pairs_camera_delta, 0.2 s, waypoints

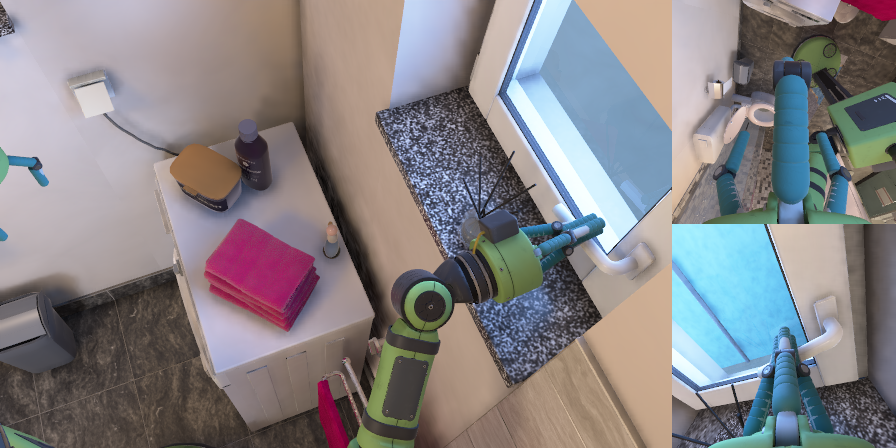R 312 2 772, 92 -38 8, 36 74 -56, 2. L -491 -31 951, -1 45 89, 91 37 -17, 102. Camera 1430, 1 -45 -89

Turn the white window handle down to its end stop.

R: position x=+6 y=+17 z=+29 rotation rx=-1.5 ry=-3.1 rz=+1.6 grip=-2 | L: position x=+1 y=+0 z=+0
